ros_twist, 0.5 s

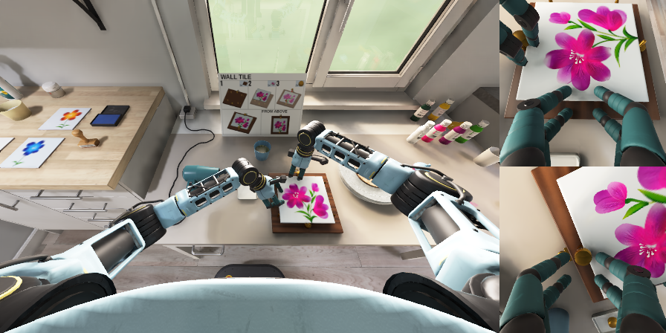R 515 -200 53, 0 -1 -100, -93 36 0, 35, tips 19 -25 132, 19 26 131, -19 26 131, -19 -25 131. L 404 -109 40, 0 -56 -83, -100 0 0, 30, tips 19 23 131, 19 -23 131, -19 -23 131, -19 23 131. Base. Head 0 55. Camera 124 0 652, 57 0 -82, 0 -100 0

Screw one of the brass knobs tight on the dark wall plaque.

right_twist: {linear: {x: -0.023, y: -0.005, z: -0.001}, angular: {x: 0.00, y: 0.01, z: 1.16}}
right_gripper: {position: 0.035}
right_thumb: {thumb_x: 0.000, thumb_y: 0.000, thumb_z: 0.000}
right_index: {index_x: 0.000, index_y: 0.000, index_z: 0.000}
right_middle: {middle_x: 0.000, middle_y: 0.000, middle_z: 0.000}
right_ring: {ring_x: 0.000, ring_y: 0.000, ring_z: 0.000}
left_twist: {linear: {x: 0.000, y: 0.000, z: 0.000}, angular: {x: 0.00, y: 0.00, z: 0.00}}
left_gripper: {position: 0.030}
left_thumb: {thumb_x: 0.000, thumb_y: 0.000, thumb_z: 0.000}
left_index: {index_x: 0.000, index_y: 0.000, index_z: 0.000}
left_middle: {middle_x: 0.000, middle_y: 0.000, middle_z: 0.000}
left_ring: {ring_x: 0.000, ring_y: 0.000, ring_z: 0.000}
cmd_vel: {linear: {x: 0.000, y: 0.000}, angular: {z: 0.000}}
head: {pan: 0.00, tilt: 0.00}
